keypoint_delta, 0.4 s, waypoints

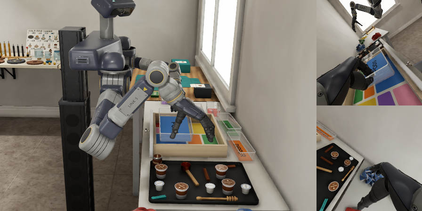R 116 462 1041, 0 100 0, 100 0 2, 96, tips 15 -12 123, 21 106 124, 4 106 125, -13 107 122, -28 104 102. L 93 610 1703, 1 96 -29, -8 29 95, 0, tips 15 -42 123, 24 -53 126, 6 -54 125, -10 -43 56, -22 -42 51. Base. Camera 1531, 1 33 94, 100 -2 0

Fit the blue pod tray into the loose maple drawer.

R500500500 L488543499498501502500498494t507467482i494524488m498523483r500500499l501501501 B500500500
